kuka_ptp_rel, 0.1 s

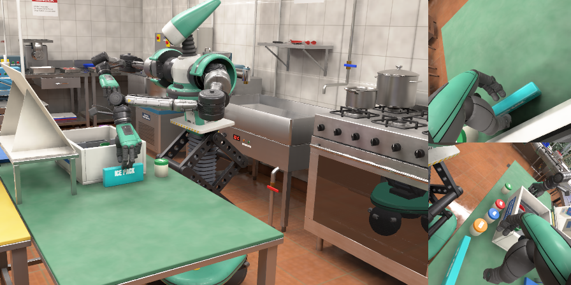R joints 95 80 -78 130 121 -70 -45, 340 -170 203, -1 1 -100, -2 100 1, 73, tips 15 2 124, 24 91 125, 6 91 126, -10 40 66, -22 39 60. L joints 74 57 -70 100 60 -108 131, 498 313 79, 1 -24 -97, 5 -97 24, 32, tips 15 -23 124, 24 -69 125, 7 -70 125, -10 -40 66, -21 -39 59. Torso joints 236. Base. Camera 1091 1772 548, -54 -81 -24, -83 55 3

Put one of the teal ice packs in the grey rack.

R: GRIP(73.4)
L: PTP_REL {A1 -0.31, A2 -0.12, A3 -0.13, A4 -0.12, A5 -0.23, A6 0.33, A7 0.12}
L: GRIP(24.4)
L: SET_thumb({thumb_x 0.0, thumb_y -1.0, thumb_z 0.0})
L: SET_index({index_x 0.0, index_y 1.2, index_z 0.0})
L: SET_middle({middle_x 0.0, middle_y 0.9, middle_z 0.0})
